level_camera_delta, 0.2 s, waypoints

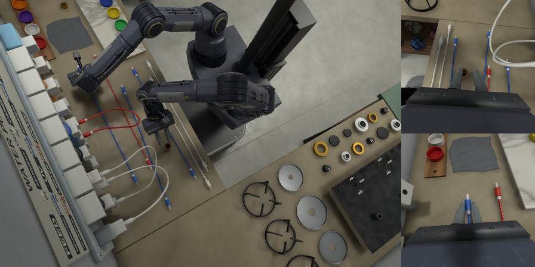R -296 1191 600, -31 76 56, 87 0 49, 14. L 65 1119 291, 32 76 -56, -87 0 -49, 26. Base. Camera 2087, 18 94 28, 98 -18 0

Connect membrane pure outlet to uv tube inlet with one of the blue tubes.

R478497538500500500486 L450502478500500500500 B500500500
